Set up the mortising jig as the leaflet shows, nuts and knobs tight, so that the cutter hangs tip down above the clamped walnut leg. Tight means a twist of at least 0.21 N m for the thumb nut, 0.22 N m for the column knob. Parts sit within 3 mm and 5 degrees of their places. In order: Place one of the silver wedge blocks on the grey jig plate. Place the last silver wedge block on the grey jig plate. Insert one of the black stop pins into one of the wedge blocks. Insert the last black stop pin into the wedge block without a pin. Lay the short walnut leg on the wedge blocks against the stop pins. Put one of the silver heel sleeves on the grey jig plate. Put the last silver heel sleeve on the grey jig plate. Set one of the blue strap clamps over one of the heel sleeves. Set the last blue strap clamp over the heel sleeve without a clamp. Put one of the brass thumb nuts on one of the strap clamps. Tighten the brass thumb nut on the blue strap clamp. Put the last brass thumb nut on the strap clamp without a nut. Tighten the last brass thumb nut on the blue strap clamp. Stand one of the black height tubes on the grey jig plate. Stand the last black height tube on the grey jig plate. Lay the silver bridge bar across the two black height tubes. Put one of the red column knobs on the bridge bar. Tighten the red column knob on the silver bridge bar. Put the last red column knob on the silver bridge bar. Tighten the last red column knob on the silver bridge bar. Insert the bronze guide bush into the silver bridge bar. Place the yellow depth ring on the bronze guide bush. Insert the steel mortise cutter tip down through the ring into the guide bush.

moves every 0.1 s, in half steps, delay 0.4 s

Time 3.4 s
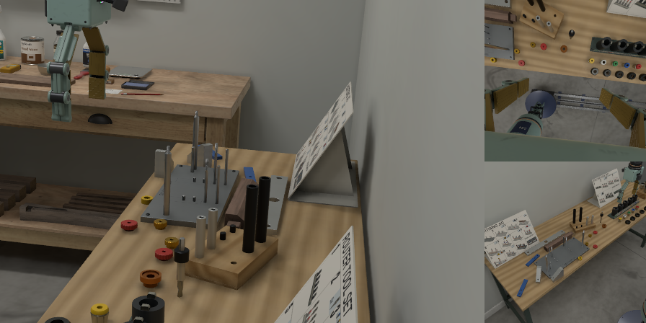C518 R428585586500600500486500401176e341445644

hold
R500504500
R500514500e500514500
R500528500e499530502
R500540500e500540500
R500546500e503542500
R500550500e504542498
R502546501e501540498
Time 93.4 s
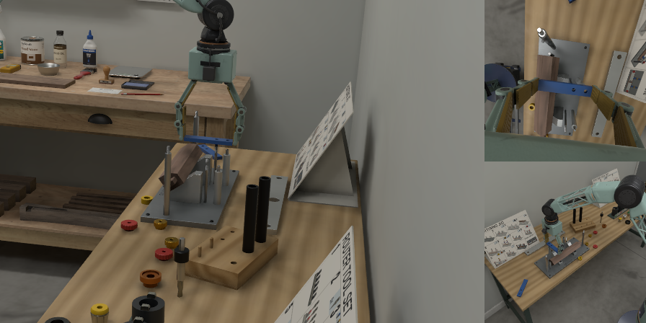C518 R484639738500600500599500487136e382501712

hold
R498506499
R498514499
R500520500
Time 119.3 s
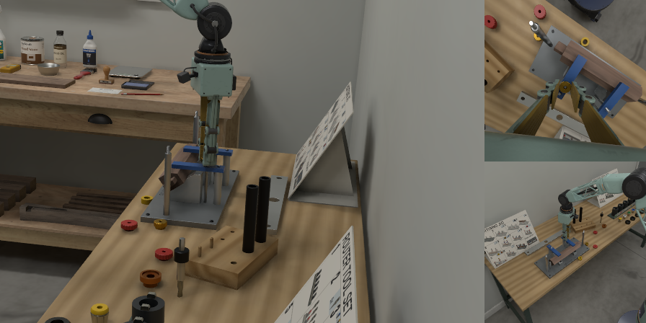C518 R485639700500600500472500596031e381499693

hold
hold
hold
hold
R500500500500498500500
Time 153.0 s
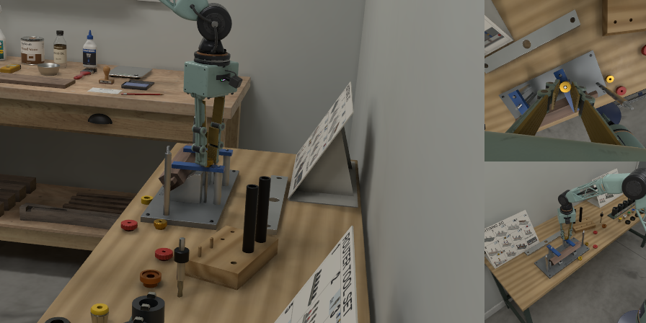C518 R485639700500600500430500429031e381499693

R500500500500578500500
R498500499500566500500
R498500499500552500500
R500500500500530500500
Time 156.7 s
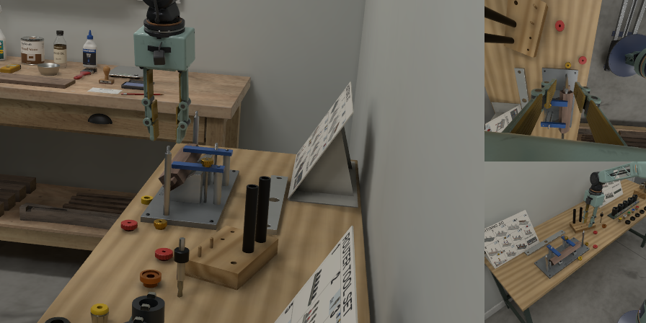C518 R461616663504599517402501519050e353482672

R502602501
R499582502
R500564500
R500542500
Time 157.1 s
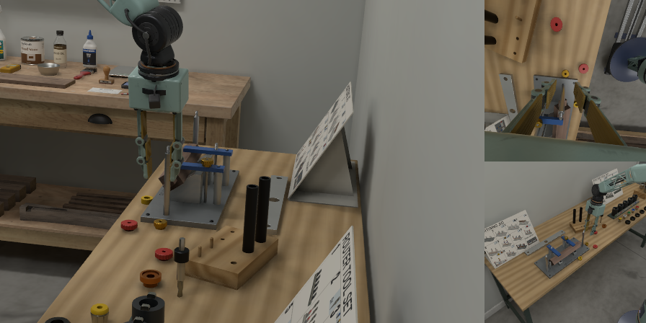C518 R459640660502598518401500516050e362487667

R500524500
R499510502
hold
R500500500
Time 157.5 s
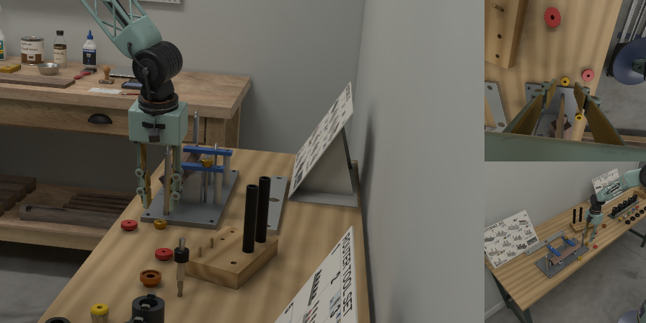C518 R459657660502598517401499516050e372493665

hold
hold
R500510500
R500520500
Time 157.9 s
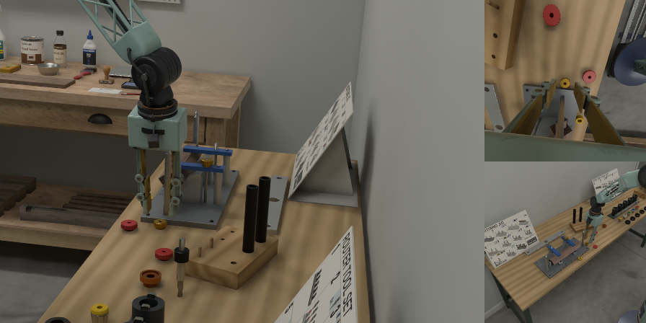C518 R459659660503599517401500516050e374494665

R500532500
R500536500
R500532500
R500520500
hold
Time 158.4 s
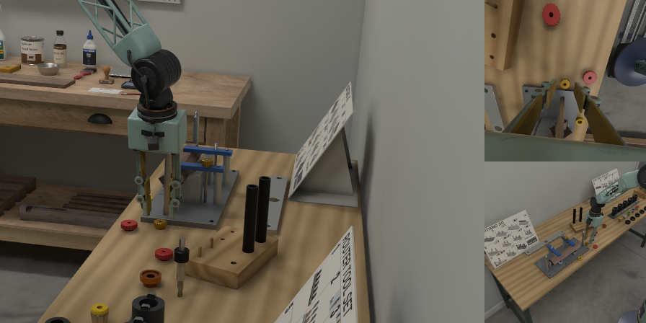C518 R459661660503599517401500516050e375495665

hold
hold
R500500500500500500460
R500500500500500500460
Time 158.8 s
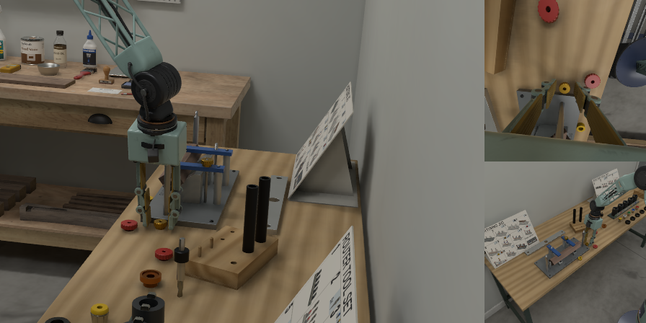C518 R459668660503599517401500516050e378498664

R500500500500500500460
R500500500500500500460
R500500500500500500467
hold
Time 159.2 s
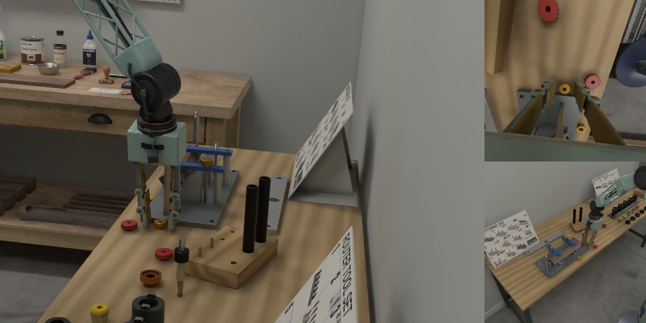C518 R459668660503599517401500516050e378498664

hold
hold
R500488500
R500474500
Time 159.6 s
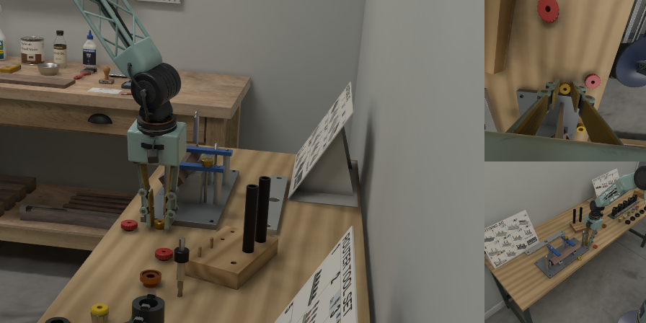C518 R459668660503599517401500516031e378498664

R500448500
R501424498
R500398500
R500386500
R500380500
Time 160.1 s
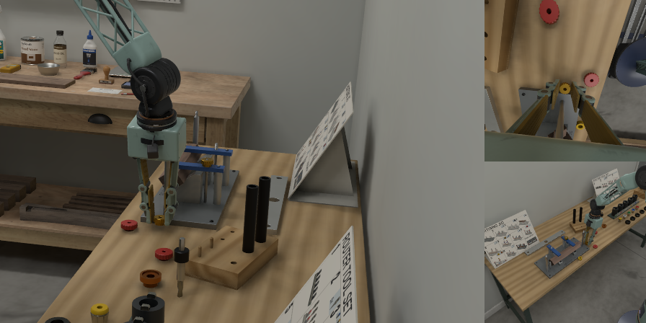C518 R459664660503599517401500516031e377497664

R500380500
R503380505
R507384516
R516404537500498503500
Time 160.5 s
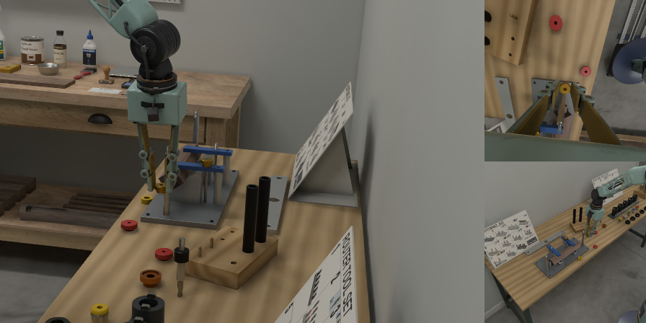C518 R459645660504599516401501516031e365489667

R525430560500496503500
R537468586502496501500
R543496604503496500500
R548518611503496500500
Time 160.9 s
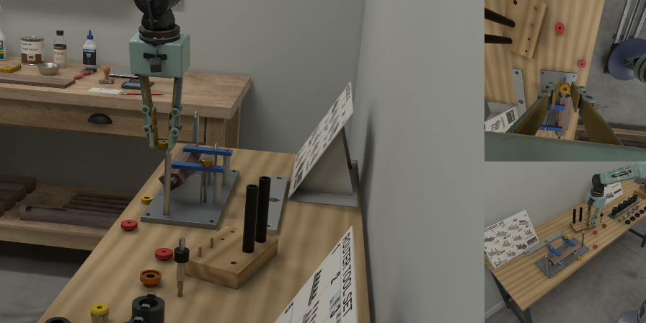C518 R460615663504599516401501516031e353482670

R546526612503494500500
R546532612
R546532612505496497500
R546530612505496497500
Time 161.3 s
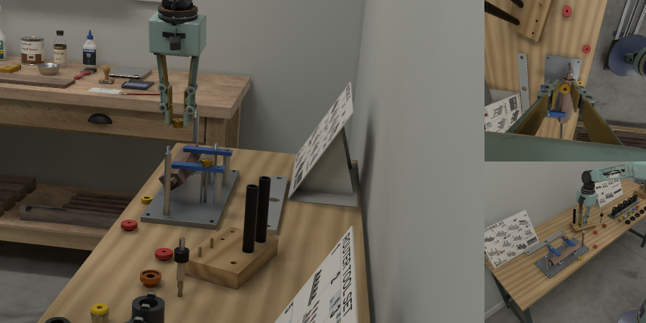C518 R468609682502599515401500513031e355483678

R545532611504496498500
R543530607504496498500
R540528599504496495500
R533526582504496495500
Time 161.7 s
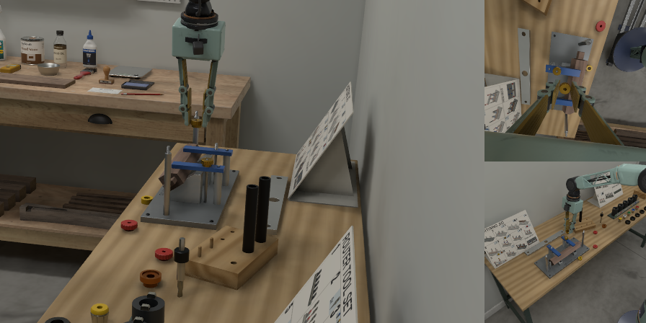C518 R478616706501599515400499509031e366488688

R525526563
R516534537
R506538515504500498500
R502530501
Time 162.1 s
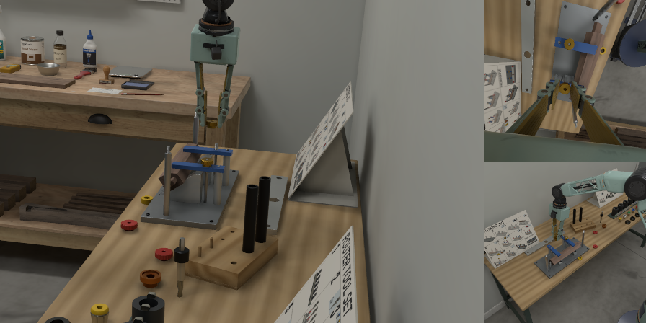C518 R487622728500599515400499506031e376496698

R500516500
hold
R500502500
hold
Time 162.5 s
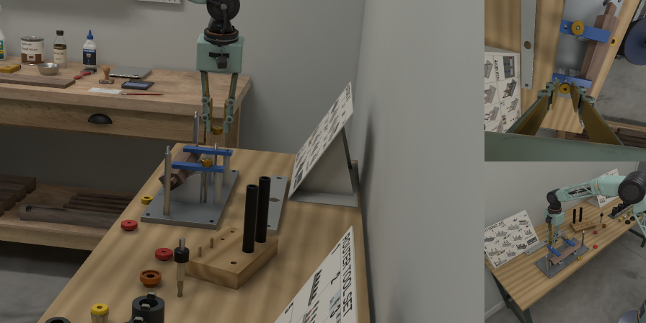C518 R490629735501599517400500505031e381500703

hold
R498510499
R498518499
R500522500
R500520500
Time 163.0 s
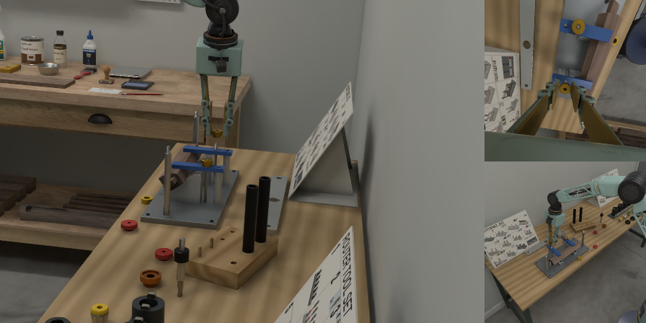C518 R490630735501599517400500506031e382500703

R501518498
R501516498
R500516500
R500514500
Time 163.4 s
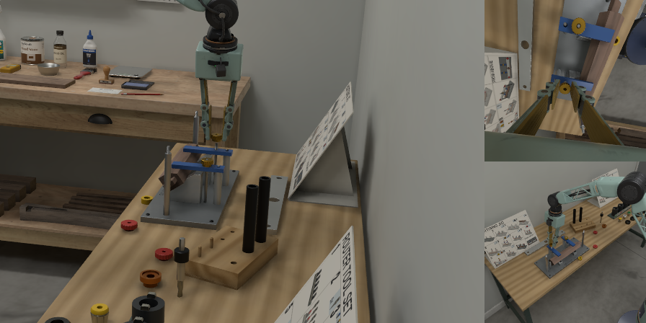C518 R489633735501598517400500506031e383501703

R500508500
hold
hold
R500502500500500500514
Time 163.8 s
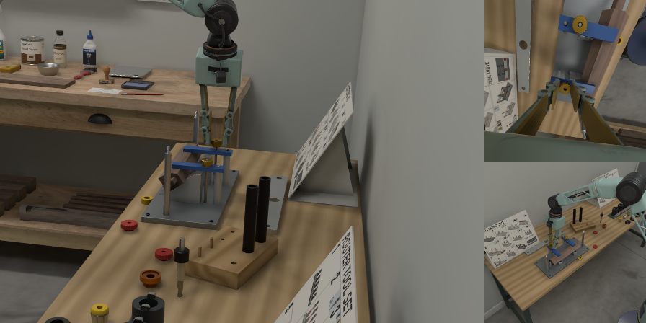C518 R490637735501598517400500506031e384502703

R500502500500500500512
hold
hold
R500500500497500500500
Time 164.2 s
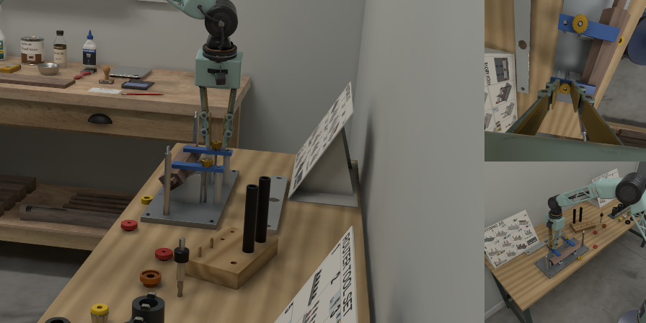C518 R490638735501598517400500506031e384502703

R500498503492500501500
R501496508486500501500
R500498513480500502500
R499502510479500500500
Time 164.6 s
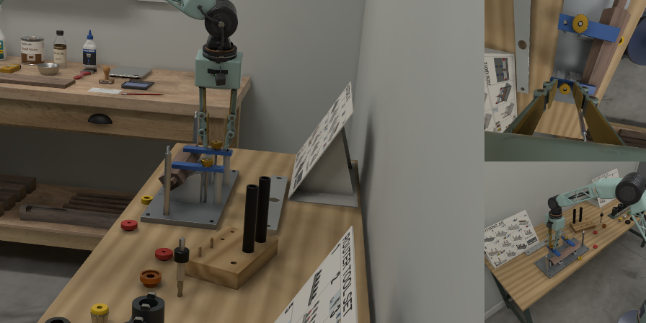C518 R490638735501599517400500506043e384502703

R501504508484500500500
R502502504490500499500
R502502501
hold
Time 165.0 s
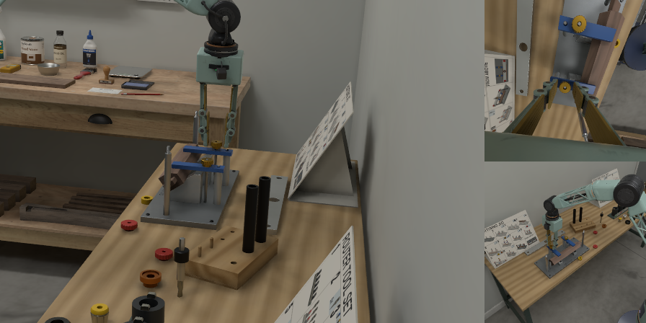C518 R490638737500600506400500506043e385503707

hold
R499500502500480500500
R500500500500458500500
R500500500500438500500
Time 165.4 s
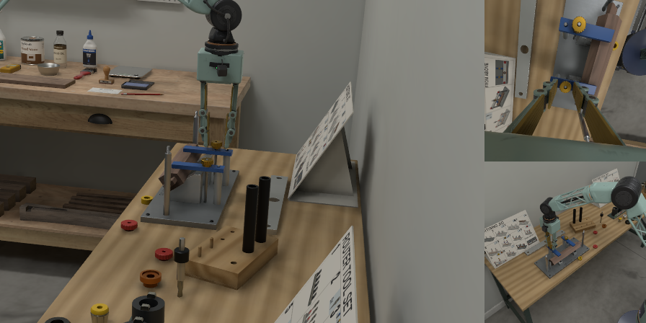C518 R490638737500600500400500506043e385504711

R500500500500426500500
R500500500500422500500
R500500500500422500500
R500500500500422500500
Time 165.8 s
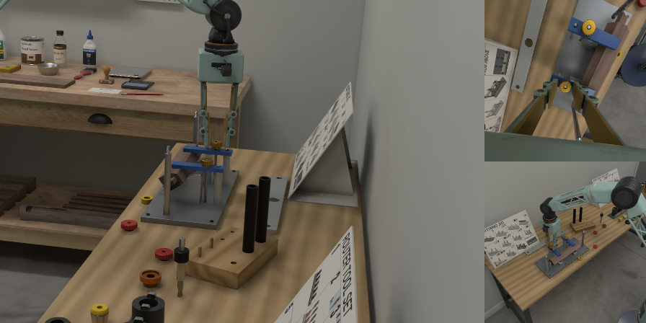C518 R490638738500600500401500484043e385504711

R500500500500420500500
R500500500500420500500
R500500500500422500500
R500500500498422499500
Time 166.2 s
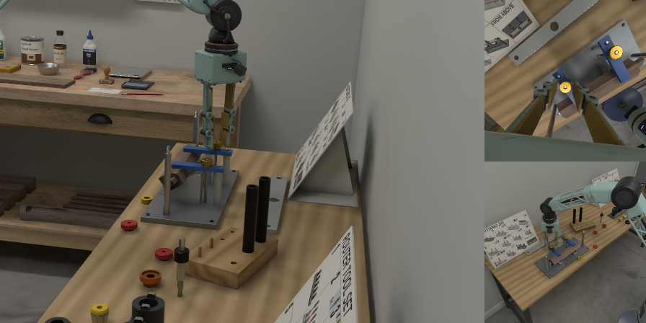C518 R490638738500600500428500431043e385504711

R500500500498422499500
R500500500500422500500
R500500500499422502500
R500500500500420500500
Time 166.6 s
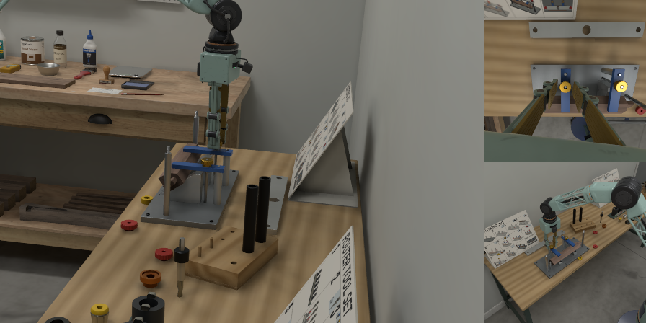C518 R490638737500600501481501402043e386504711

R500500500500420500500
R500500497500422500500
R500500500500422500500
R500500500500422500500
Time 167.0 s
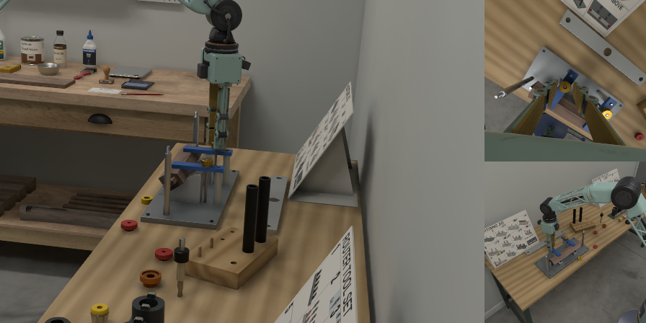C518 R490638738500600500541500409043e386504711

R500500503500422500500
R500500500500422500500
R500500500500420500500
R500500500500420500500
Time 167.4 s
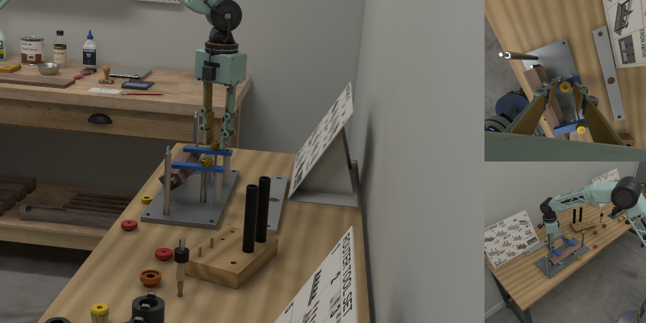C518 R490638737500600500586500450043e386504711

R500500500500422500500
R500500500500422500500
R500500500500422500500
R500500500500422500500
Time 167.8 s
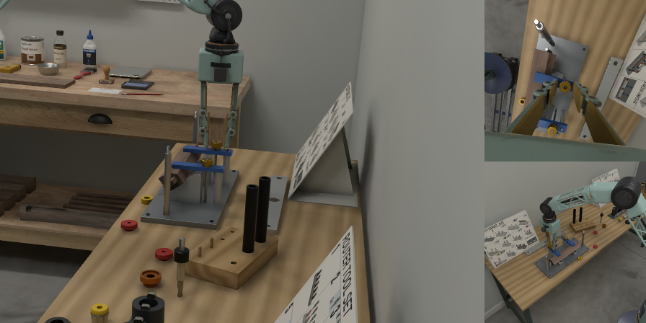C518 R490638737500600500600500509043e386505711

R500500500501422498500
R500502500501422498500
R500500500500422500500
R500500500500428500500
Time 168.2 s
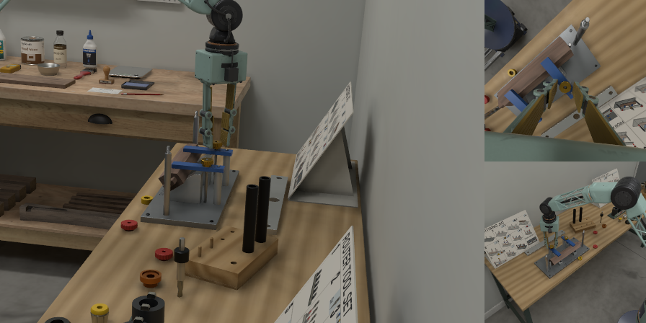C518 R490638738500600500576500564043e386505711

R500500500500440500500
R500498500500460500500
R500500500500482500500
hold
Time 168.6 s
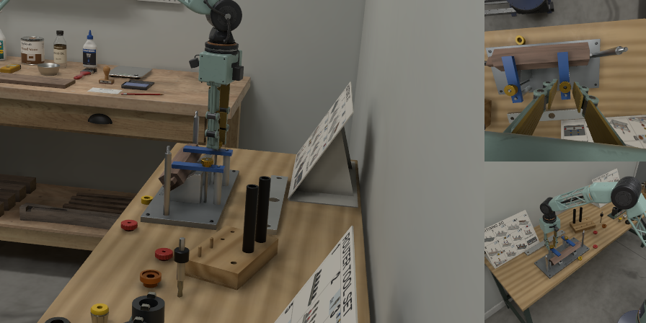C518 R490638738500600500526500597043e386504711

hold
R500500500500502500460
R500500500500500500460
R500500500500500500460
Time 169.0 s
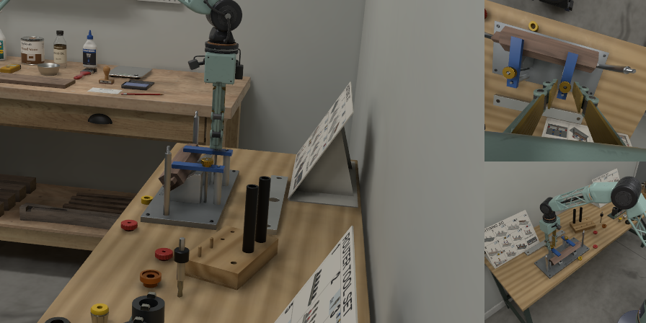C518 R490638737500600500501500600043e386504711

hold
R500500500500500500466
hold
hold
R500502500
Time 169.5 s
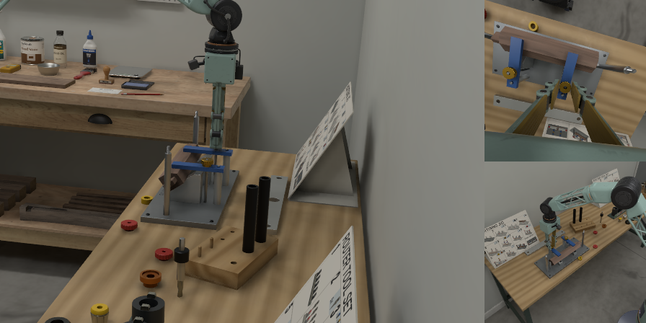C518 R490638737500600500502500600031e386504711

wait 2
R500502500500522500500
R500502500500544500500
R500502500500562500500
R500502500500574500500
R500502500500580500500
R500502500500580500500
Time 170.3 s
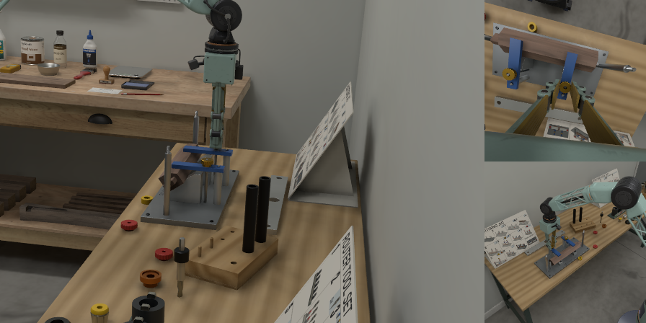C518 R490638737500600500508500600030e386504711

R500502500500580500500
R500502500500580500500
R500502500500580500500
R500502500500580500500
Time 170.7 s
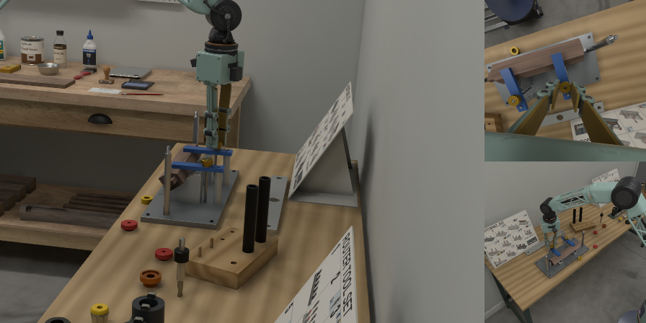C518 R490639738500600500558500581030e386504711

R500502500500580500500
R500502500500580500500
R500502500500580500500
R500502500500580500500
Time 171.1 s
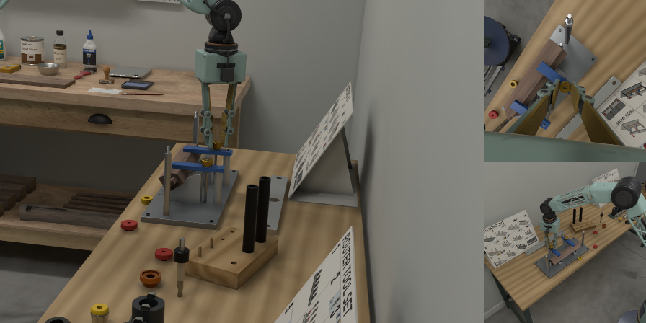C518 R490639738500600500592500540030e385504711

R498502499500580500500
R498502499500580500500
R500502500502580501500
R500502500502578501500
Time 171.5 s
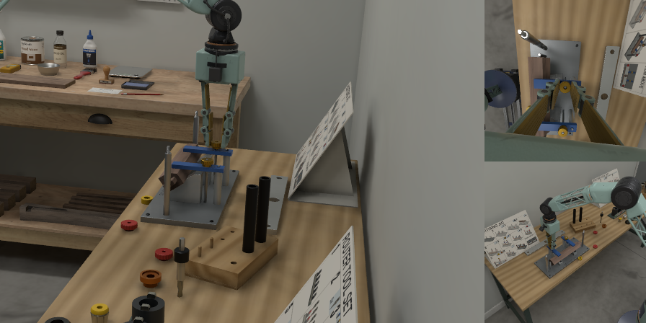C518 R490639738500600500598500479030e386504712

R500502500500578500500
R500502500500580500500
R500502500500580500500
R500502500500580500500
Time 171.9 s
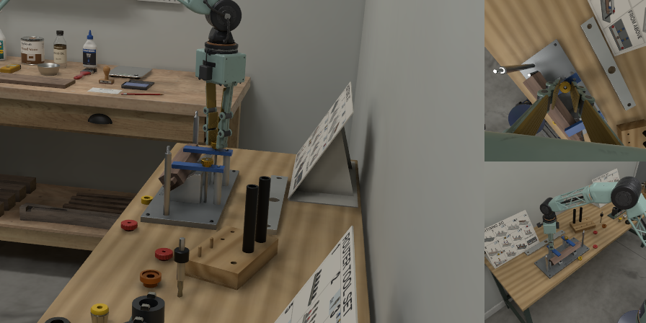C518 R490639738500600500561500421030e386504711

R500502500500580500500
R500502500500580500500
R500502500500580500500
R500502500500578500500
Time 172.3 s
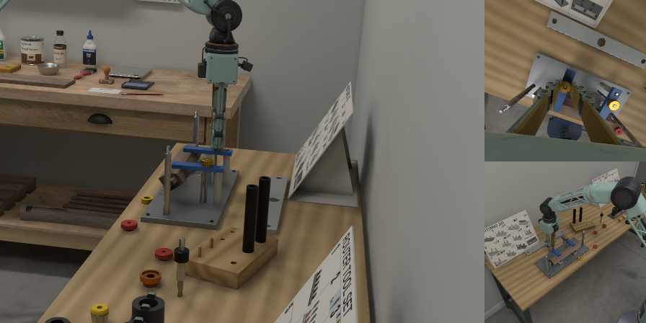C518 R490639737500600500512500401030e386505712

R499502502501578498500
R499502502501580498500
R500502500502580501500
R500500500502580501500
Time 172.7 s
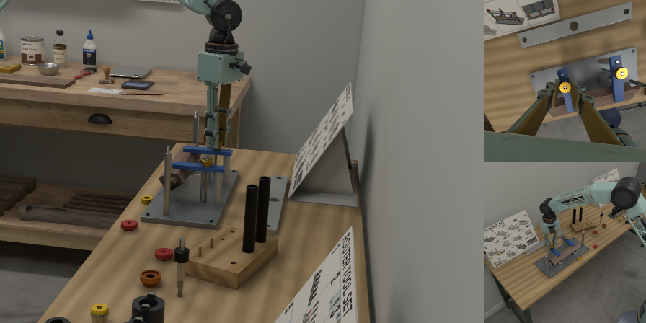C518 R490639737500600500445500417030e386505712

R500500500500580500500
R499500502500580500500
R499500502500580500500
R500500500500580500500
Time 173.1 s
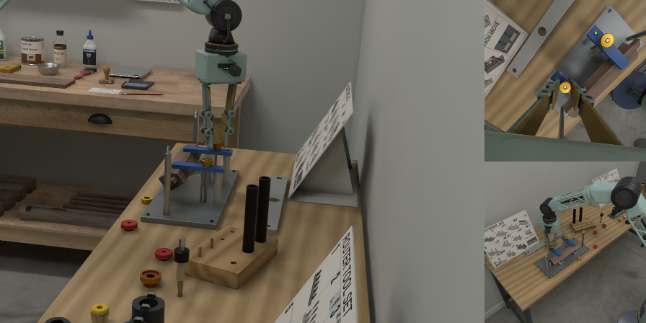C518 R490639737500600500407500464030e386505711

R500500500500580500500
R500500500501578498500
R500500500501578498500
R500500500500568500500
